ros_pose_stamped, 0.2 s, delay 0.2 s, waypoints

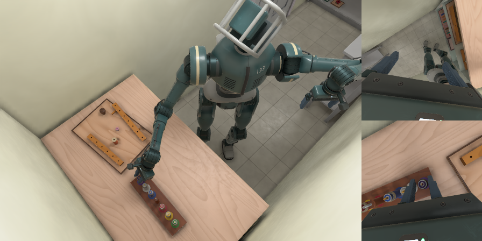R 482 -523 102, 24 -44 -87, -87 -49 0, 30. L 289 279 455, 0 0 -100, 0 -100 0, 110. Base. Camera 828 -302 1421, -45 0 -89, 3 100 -1
right_pose: {position: {x: 0.4823, y: -0.5235, z: 0.1015}, orientation: {x: 0.834, y: -0.487, z: 0.222, w: 0.131}}
right_gripper: {position: 0.0302}
left_pose: {position: {x: 0.2889, y: 0.2794, z: 0.4546}, orientation: {x: -1.000, y: -0.001, z: 0.000, w: 0.001}}
left_gripper: {position: 0.1100}
base: {forward: 0.0000, left: 0.0000, turn_left: 0.000}

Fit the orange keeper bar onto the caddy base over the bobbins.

right_pose: {position: {x: 0.4629, y: -0.5029, z: 0.1215}, orientation: {x: 0.834, y: -0.487, z: 0.222, w: 0.131}}
left_pose: {position: {x: 0.2882, y: 0.2794, z: 0.4538}, orientation: {x: -1.000, y: -0.001, z: 0.000, w: 0.000}}
base: {forward: -0.0003, left: -0.0002, turn_left: 0.000}
